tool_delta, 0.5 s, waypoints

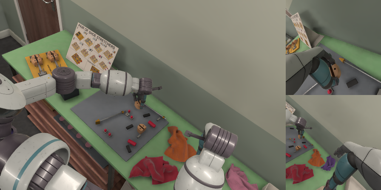R 357 844 509, 0 100 0, 46 0 89, 119, tips 21 -14 152, 30 130 154, 6 130 155. L 132 1219 1023, 9 98 -19, 39 -21 -90, 39, tips 22 -28 153, 34 -87 155, 10 -87 154. Base. Camera 1303, 9 74 67, 99 -13 0

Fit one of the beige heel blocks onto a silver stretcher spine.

R501500499500500500500 L436423467499499500486t503477495i498514497m499512496 B500500500
